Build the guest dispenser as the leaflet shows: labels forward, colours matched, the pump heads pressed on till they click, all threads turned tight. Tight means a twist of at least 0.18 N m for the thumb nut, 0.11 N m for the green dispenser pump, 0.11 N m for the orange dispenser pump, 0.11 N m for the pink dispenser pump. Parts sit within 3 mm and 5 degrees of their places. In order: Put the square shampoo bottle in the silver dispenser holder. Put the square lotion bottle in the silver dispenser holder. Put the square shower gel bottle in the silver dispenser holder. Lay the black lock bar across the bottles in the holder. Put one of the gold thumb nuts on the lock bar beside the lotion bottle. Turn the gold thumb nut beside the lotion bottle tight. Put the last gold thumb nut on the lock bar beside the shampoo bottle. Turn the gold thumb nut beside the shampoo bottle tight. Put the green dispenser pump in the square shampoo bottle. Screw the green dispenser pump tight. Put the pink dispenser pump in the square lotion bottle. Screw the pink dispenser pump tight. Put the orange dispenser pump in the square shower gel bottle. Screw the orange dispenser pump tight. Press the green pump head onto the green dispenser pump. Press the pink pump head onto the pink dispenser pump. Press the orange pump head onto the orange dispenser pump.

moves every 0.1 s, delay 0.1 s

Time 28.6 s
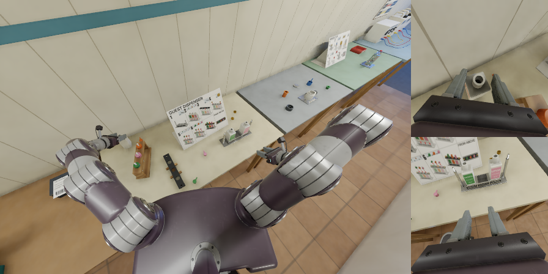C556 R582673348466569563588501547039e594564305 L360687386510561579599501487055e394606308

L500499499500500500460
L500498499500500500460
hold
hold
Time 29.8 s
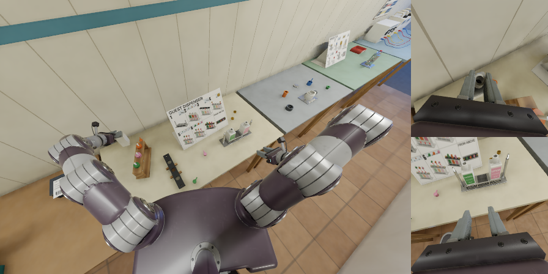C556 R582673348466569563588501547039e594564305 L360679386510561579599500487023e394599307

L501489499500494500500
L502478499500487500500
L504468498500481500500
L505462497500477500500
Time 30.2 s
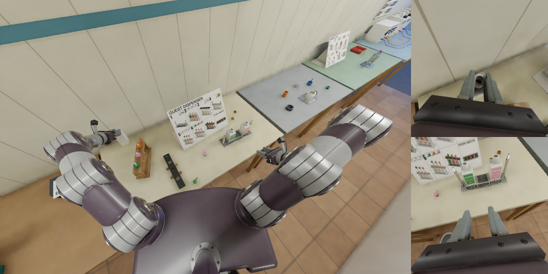C556 R582673348466569563588501547039e594564305 L361672386497560580600500504023e399589307

L505459496500475500500
L505459496499475500500
L508461495499474500500
L510465494499475500500
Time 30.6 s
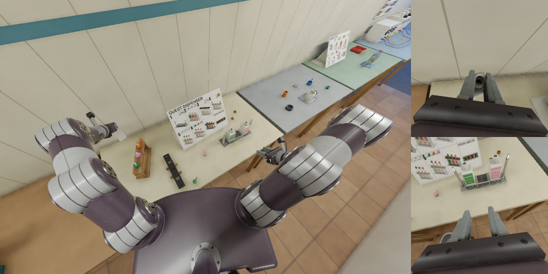C556 R582673348466569563588501547039e594564305 L362657385472560575594500535023e410576305

L511475494499480500500
L516486496500487498500
L517492496500491498500
L513491494500491500500e523526482
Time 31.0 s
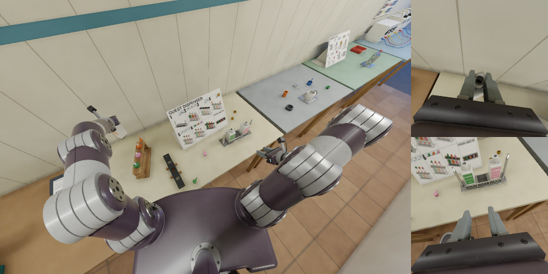C556 R582673348466569563588501547039e594564305 L369647383454561564581499559023e430583294

L511490493500489500500e515499494
L523491491500485500500e517485499
L538492488500481500500e525481500
Re500500500 L548493486500480501500e527482501
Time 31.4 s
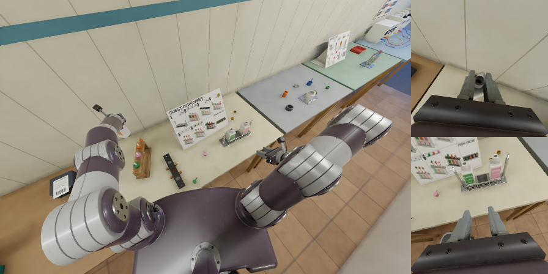C556 R582674348466570563588501547039e594565305 L379644379441561553566499575023e439580291

L552496485500482501500
L553500485499485500500
L553501486499488499500
L553501486499491499500
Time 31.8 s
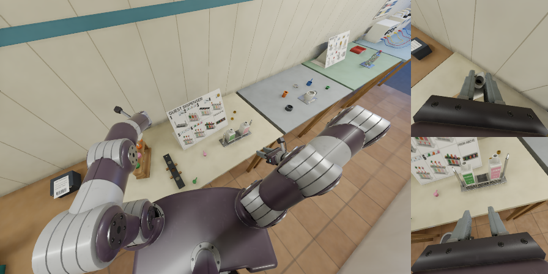C556 R581674348466569563588501547039e594565305 L398644375431561540550499587023e446577291

L553500486500494500500
L554500487500496500500
L554500488
L554500488
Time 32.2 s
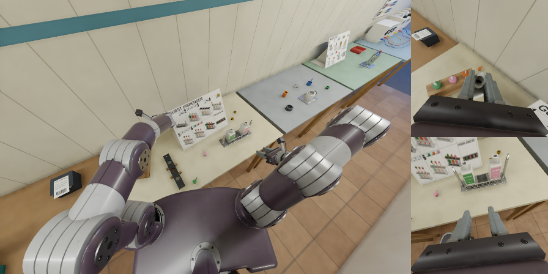C556 R581674348466569563588501547039e594565305 L425644369428561535542498591023e457575289

L553500487499499499500
L554501487
L554501488500499500500
L554501488500499500500
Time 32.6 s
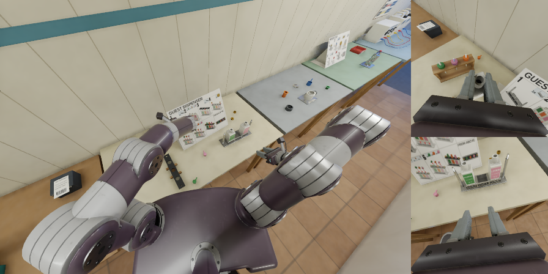C556 R581674348466569563588501547039e594565305 L448644364428561533541498591023e466575289

L554500488
L553501488
L553501488500499499500
L554500488
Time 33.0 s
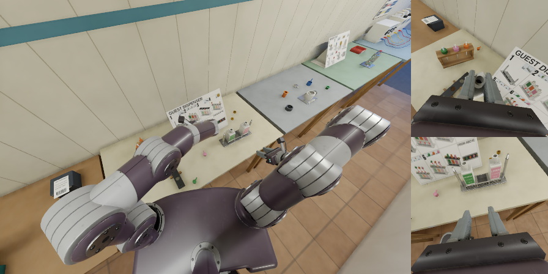C556 R581674348466569563588501547039e593565305 L471644359428561532540498592023e477577291

L554500488500499500500
L554501489
L552501489
L544501490500500499500
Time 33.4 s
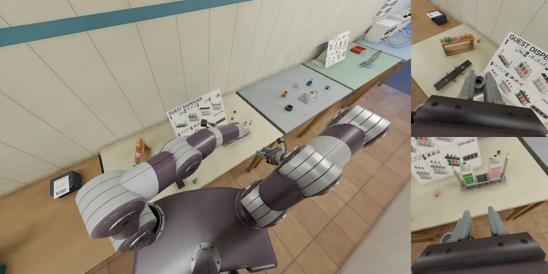C556 R581674348466569563588501547039e593565305 L491644355427561531538499592023e487581292

L534501492
L519500495
L506500499
L500500500
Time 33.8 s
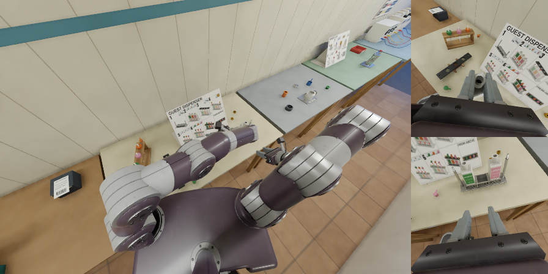C556 R581674348466569563588501547039e593565305 L504644352428562531538498592023e495585293

hold
hold
hold
B500499501
B501494503
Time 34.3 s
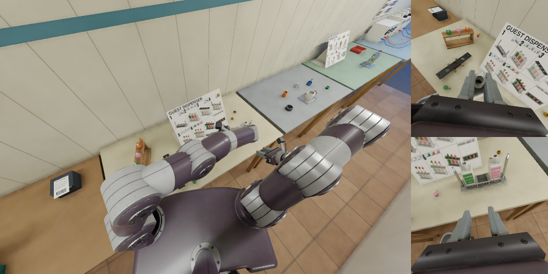C556 R581674348466569563588501547039e593565305 L504645352428562531538498592023e496585293

L499499499500499500500 B503487507
B505479511
B507471516
B509464520
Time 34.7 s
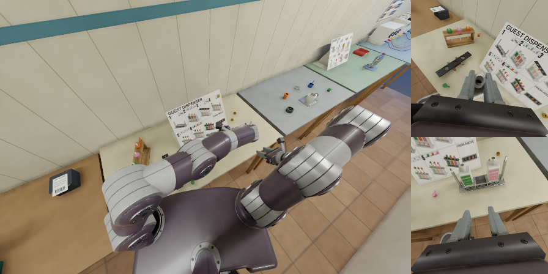C555 R582674349466569563588501547039e595565306 L504644352428562531537498593023e498585294

B510457523
B511452526
B513447530
B514443532
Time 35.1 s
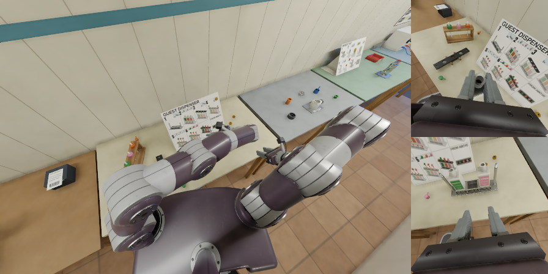C555 R581674349466569563588501547039e594565306 L504644352427562530537498593023e497585294

B515439533
B516437535
B516435536
B516435536
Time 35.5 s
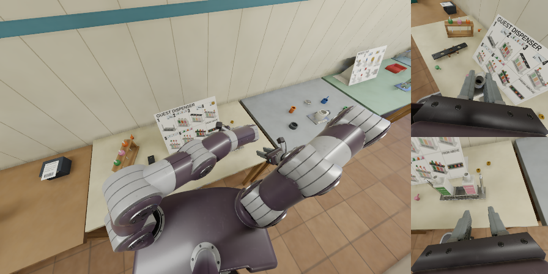C555 R581674348466569563588501547039e591565303 L504645352427562530537498593023e493585293

B516436535
B516438534
B515439533
B514443531
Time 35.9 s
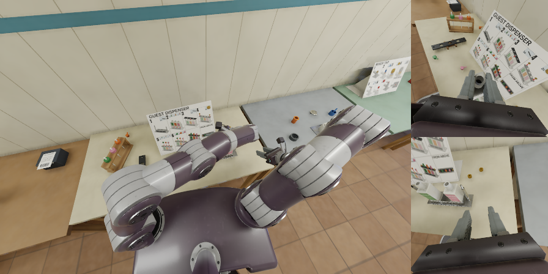C556 R581674348466569563588501547039e593565305 L504645352427562530537498593023e496585294

B513448529
B511453526
B509459523
B508466519
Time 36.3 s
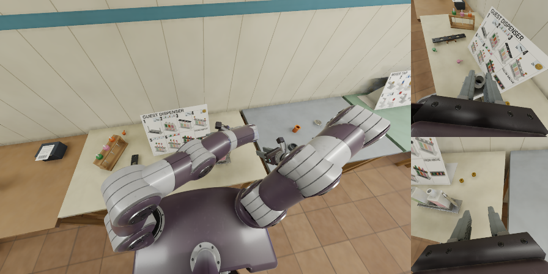C556 R580674348466569563588501547039e592565305 L503645352427562530537499593023e495585293

B507473515
B505480511
B502488506
hold
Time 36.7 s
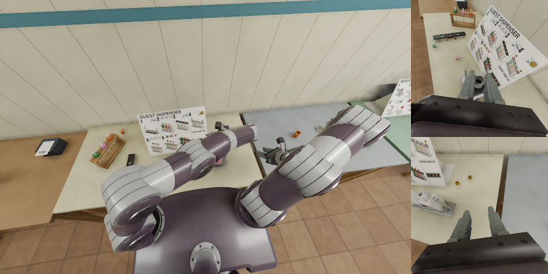C556 R580675348466569563588501547039e592565304 L503645352427562530537499593023e495585293

hold
hold
hold
hold
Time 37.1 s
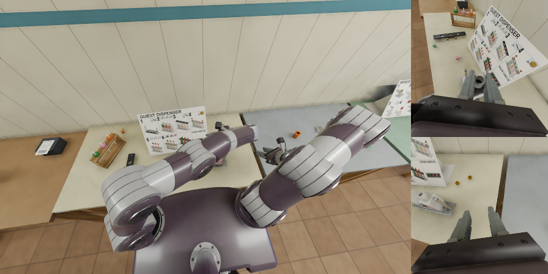C555 R581674348466569563588501547039e594565305 L504644352427562530537498593023e497585294

hold
hold
hold
Re496502498 L498509497
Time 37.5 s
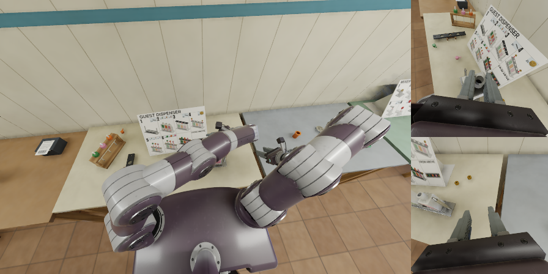C556 R581674348466569563588501547039e593565305 L504645352427562530537498593023e496585293

R499499499 L498521497
L498530497
L499533499
L499536499500501500500
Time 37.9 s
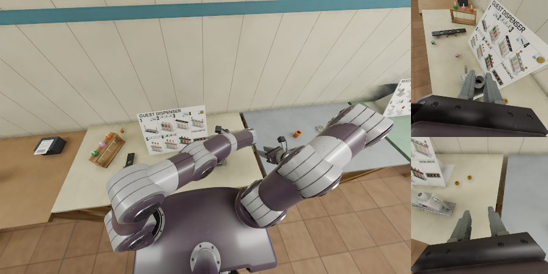C556 R581672348466569563588501547039e592564304 L504654351427561530537499593023e498590295

L499536499
L499535498
L499532499
L500526499
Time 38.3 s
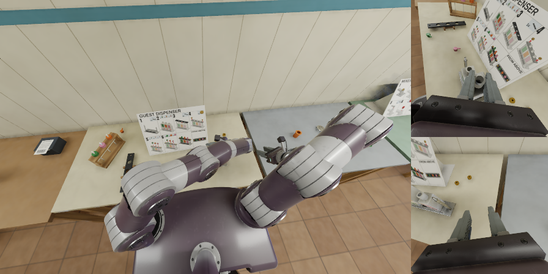C556 R581672348466569563588501547039e592564304 L504670351427561531538499593023e500599296

L500519499
L499510499
hold
hold
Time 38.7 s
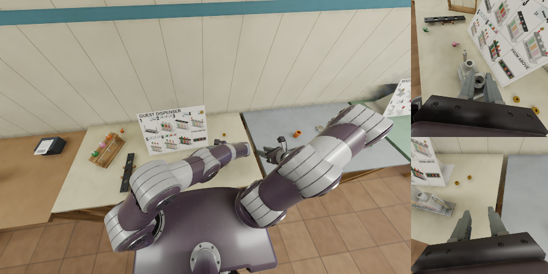C556 R581673348466569563588501547039e592564304 L504675352427561531538499592023e501603297

hold
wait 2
L498499498
hold
hold
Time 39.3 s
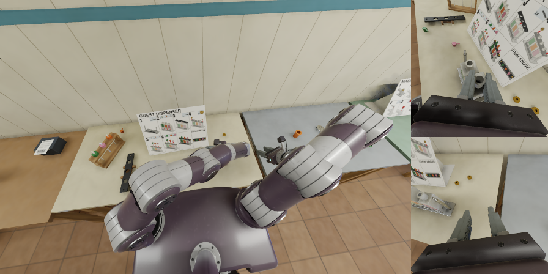C556 R581672348466569563588501547039e592564304 L504675351428562531538498592023e501603297

hold
L499502499
L499505500
L499508500
L500510499
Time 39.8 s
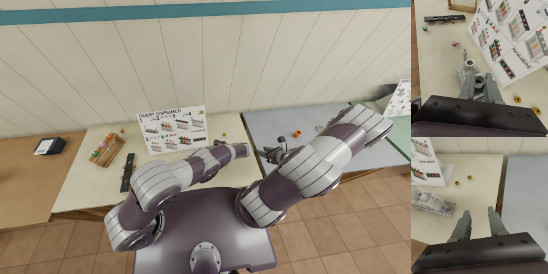C556 R581672348466569563588501547039e592564304 L504677352427561531538499592023e501604297

L499512499
L499513499500500500500
L499512499
L499510499
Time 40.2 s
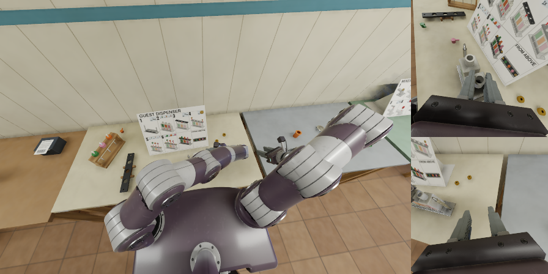C556 R581672348466569563588501547039e592564304 L504682352427561531538499593023e502608298

L499505499
hold
hold
L499500499500500500515
hold
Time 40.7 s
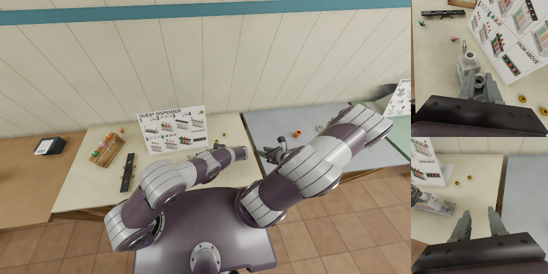C556 R581672348466569563588501547039e592564304 L504684352427561531538499592023e502610298

hold
hold
L503494497
L510485494
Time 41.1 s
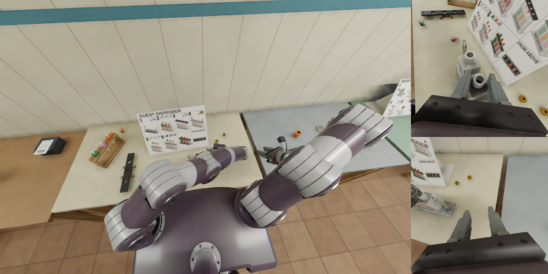C556 R581672348466569563588501547039e592564304 L504684351427561531538499593038e502610298

L504479492499502498509
L484478490497506494500
Re500500500 L465480490496509491509e462455482
L454483490495510491500
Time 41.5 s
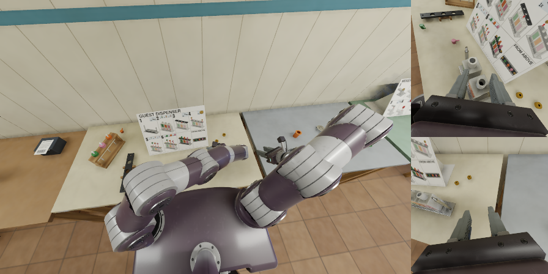C556 R581673348465569563588501547039e591564304 L501676348433566534544499590056e499601295

L450487491494510491507
L449490492494509492500
L449491493494508493504
L449494493495507494500
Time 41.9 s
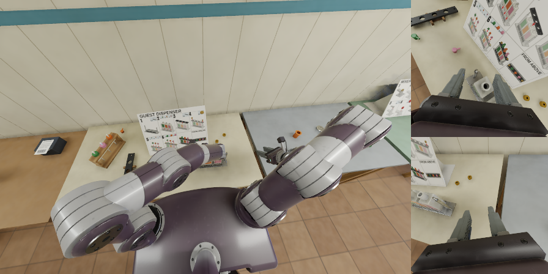C556 R581673348466569563588501547039e593564304 L482672346448577537557498582067e480584287

L448497494495506495500
L446499496496505496500
L446501497496504496500
L447503496496503496500
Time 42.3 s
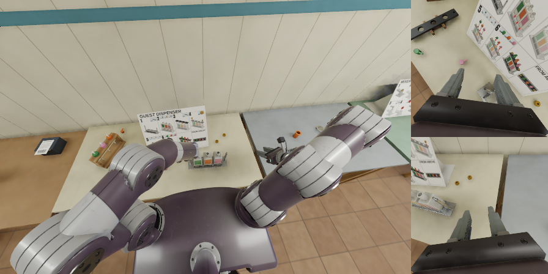C555 R582674349466569563588501547039e593565305 L457672344459583537565499576067e464570284

L447503497496503497500
L447503497497503497500
L446503497497503497500
L446503497497503497500
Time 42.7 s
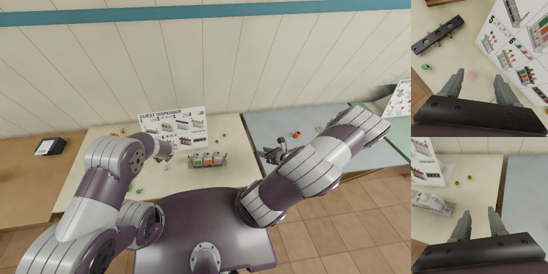C556 R582674348466569563588501547039e593565305 L438674343464587534568499574067e456566285

L447503497497503497500
L447503497497503497500
L447504497497504498500
L447505497497505498500
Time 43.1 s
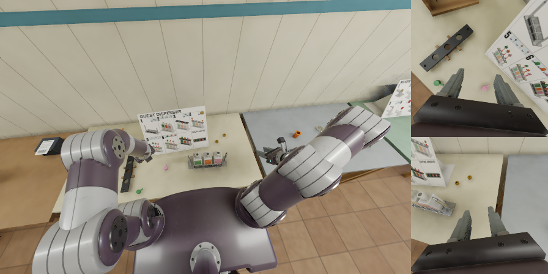C556 R582674348466569563588501547039e593565305 L415675342471590532572499570067e445564289

L448509495498508499500
L451516491499513500500
L461519489501515502500
L474518488504514503500e493532476
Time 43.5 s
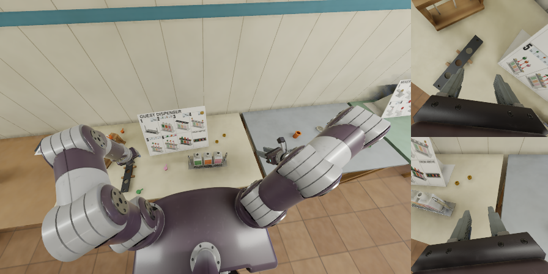C556 R582674348466569563588501547039e594565304 L393682339478591534583499556067e428570291

Re500500501 L483516489505513503500
Re503499502 L487516489504512502500e495524484
Re504499502 L486515490506513503500e485517493
Re503501501 L483520490510515504500e477520493
